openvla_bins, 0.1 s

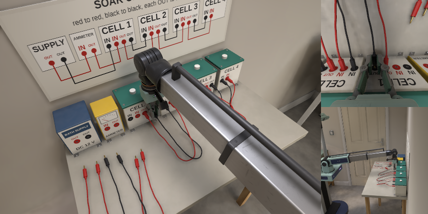R -23 22 757, 6 70 71, -88 37 -29, 12. Base. Camera 629, -6 -70 -72

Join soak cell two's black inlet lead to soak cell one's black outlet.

127 127 129 128 128 128 0 128 128 128
